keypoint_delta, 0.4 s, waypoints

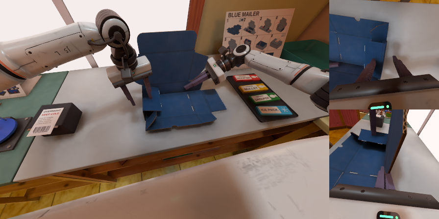R 114 386 433, -81 58 -11, -14 -2 99, 2. L -99 351 314, 7 99 7, -90 9 -42, 65. Base. Head -14 54. Camera 428, 0 81 59, 100 0 0

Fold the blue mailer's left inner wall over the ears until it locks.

R499503501497497501498498492 L531540521477488504454514453 B500500501 E499500
